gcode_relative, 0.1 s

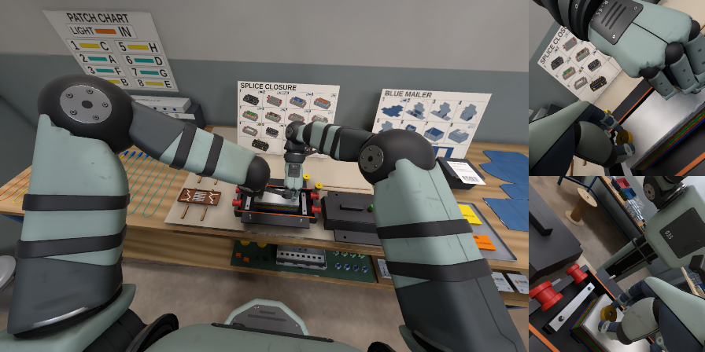R 481 -54 97, 0 0 -100, -100 2 0, 12, tips 13 22 105, 12 57 106, 6 36 62, -8 33 55. L 479 56 98, 0 0 -100, -100 -9 0, 11, tips 13 -23 104, 13 -57 106, 5 -36 62, -8 -34 55. Base. Head 6 49. Camera 133 8 582, 65 7 -75, 10 -99 0

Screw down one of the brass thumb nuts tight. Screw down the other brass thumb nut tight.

T1 G91 G1 X0.0 Y0.0 Z0.0 A0.0 B-0.5 C-0.7 S0.0
T1 M100 (thumb) 1.0 7.9 -1.9
T1 M100 (index) 0.9 -7.0 -2.9
T1 M100 (middle) 0.0 0.0 -2.4
T1 M100 (ring) 0.0 0.0 -1.0
T2 G91 G1 X0.0 Y0.0 Z0.0 A0.0 B0.1 C-0.8 S0.0
T2 M100 (index) 0.9 4.6 -0.8
